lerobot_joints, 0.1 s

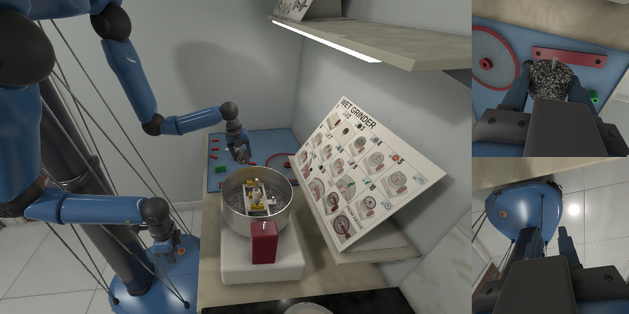R joints 0 -36 116 0 -80 0, 204 -216 74, -1 0 -100, 0 -100 0, 26. L joints -7 1 106 0 -94 -83, 482 165 180, 22 -2 -98, -98 0 -22, 59. Torso joints 822. Base. Camera 409 -620 758, 4 80 -59, 100 -8 -4
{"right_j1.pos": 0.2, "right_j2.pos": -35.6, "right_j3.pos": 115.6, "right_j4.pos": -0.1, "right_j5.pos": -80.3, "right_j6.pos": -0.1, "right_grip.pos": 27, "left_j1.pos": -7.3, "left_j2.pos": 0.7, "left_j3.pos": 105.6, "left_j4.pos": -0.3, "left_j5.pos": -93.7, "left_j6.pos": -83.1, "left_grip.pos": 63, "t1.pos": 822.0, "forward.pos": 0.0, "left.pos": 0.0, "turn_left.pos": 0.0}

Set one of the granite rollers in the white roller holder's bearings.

{"right_j1.pos": 0.4, "right_j2.pos": -35.5, "right_j3.pos": 115.5, "right_j4.pos": 0.0, "right_j5.pos": -80.3, "right_j6.pos": -0.3, "right_grip.pos": 27, "left_j1.pos": -12.8, "left_j2.pos": 4.1, "left_j3.pos": 110.1, "left_j4.pos": 0.3, "left_j5.pos": -100.7, "left_j6.pos": -77.8, "left_grip.pos": 52, "t1.pos": 822.1, "forward.pos": 0.0, "left.pos": 0.1, "turn_left.pos": 0.0}
